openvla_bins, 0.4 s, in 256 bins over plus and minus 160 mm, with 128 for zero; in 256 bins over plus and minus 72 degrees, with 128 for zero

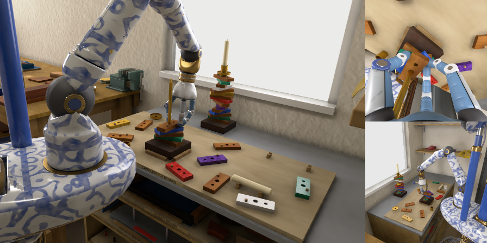R -10 1 1054, -16 96 24, 86 26 -45, 27, tips 0 -45 149, 7 7 147, -8 6 147. Base. Camera 499, 5 -93 -36

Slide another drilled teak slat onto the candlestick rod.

131 121 129 128 128 128 96 128 120 127 142 136 128 114 136 128 128 128 128
